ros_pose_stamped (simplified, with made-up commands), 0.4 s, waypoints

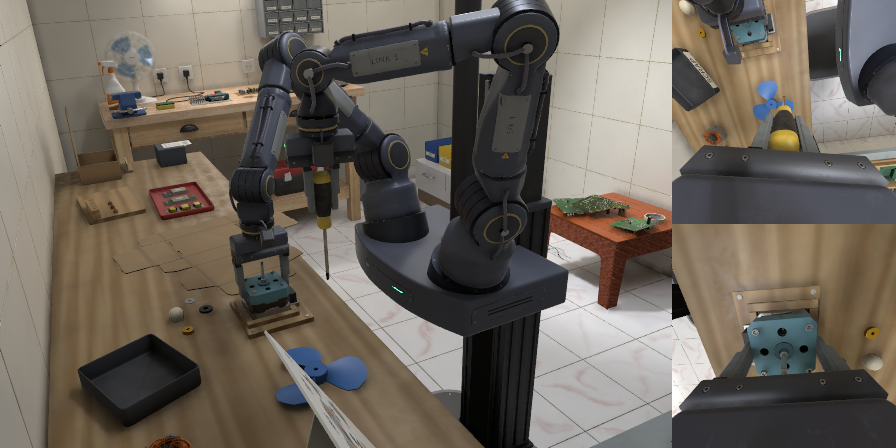R 434 -58 70, 0 0 -100, 100 0 0, 84. L 368 130 302, 0 0 -100, -97 25 0, 29. Base. Camera 727 977 640, -38 -84 -38, -90 43 -5
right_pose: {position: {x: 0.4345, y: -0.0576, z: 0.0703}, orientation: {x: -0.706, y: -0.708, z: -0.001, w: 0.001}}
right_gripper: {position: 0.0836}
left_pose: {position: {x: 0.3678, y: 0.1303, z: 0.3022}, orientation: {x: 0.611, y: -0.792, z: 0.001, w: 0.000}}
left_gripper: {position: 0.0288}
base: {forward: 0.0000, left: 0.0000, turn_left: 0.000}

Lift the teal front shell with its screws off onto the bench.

right_pose: {position: {x: 0.4343, y: -0.0579, z: 0.0742}, orientation: {x: -0.706, y: -0.708, z: 0.000, w: 0.001}}
right_gripper: {position: 0.0736}
left_pose: {position: {x: 0.3675, y: 0.1303, z: 0.3025}, orientation: {x: 0.611, y: -0.792, z: 0.001, w: 0.000}}
left_gripper: {position: 0.0000}
base: {forward: 0.0000, left: -0.0001, turn_left: 0.000}
